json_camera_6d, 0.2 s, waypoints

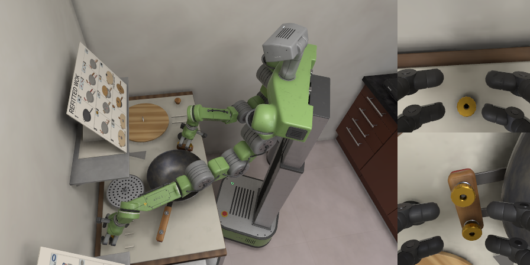R -67 52 1510, -21 56 80, -35 72 -60, 41, tips 19 -29 131, 18 28 131, -18 28 131, -18 -28 131. L -410 450 1244, -56 58 59, -9 -75 65, 36, tips 18 26 130, 18 -26 131, -18 -26 131, -18 26 131. Base. Camera 1327, 2 -63 -78
{"right": {"position": [-0.067, 0.052, 1.510], "rotation": [0.912, 0.406, -0.051, -0.354, 0.720, -0.597], "gripper": 0.041, "thumb": [0.019, -0.029, 0.131], "index": [0.018, 0.028, 0.131], "middle": [-0.018, 0.028, 0.131], "ring": [-0.018, -0.028, 0.131]}, "left": {"position": [-0.410, 0.450, 1.244], "rotation": [-0.824, -0.312, -0.472, -0.088, -0.753, 0.652], "gripper": 0.036, "thumb": [0.018, 0.026, 0.130], "index": [0.018, -0.026, 0.131], "middle": [-0.018, -0.026, 0.131], "ring": [-0.018, 0.026, 0.131]}, "base": [0.000, 0.000, 0.000]}

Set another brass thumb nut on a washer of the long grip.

{"right": {"position": [-0.066, 0.052, 1.510], "rotation": [0.912, 0.406, -0.052, -0.354, 0.720, -0.597], "gripper": 0.040, "thumb": [0.018, -0.028, 0.131], "index": [0.018, 0.028, 0.131], "middle": [-0.018, 0.028, 0.131], "ring": [-0.018, -0.028, 0.131]}, "left": {"position": [-0.416, 0.453, 1.246], "rotation": [-0.812, -0.254, -0.526, -0.157, -0.773, 0.615], "gripper": 0.037, "thumb": [0.018, 0.027, 0.130], "index": [0.018, -0.026, 0.131], "middle": [-0.018, -0.026, 0.131], "ring": [-0.018, 0.026, 0.131]}, "base": [0.000, 0.000, 0.000]}
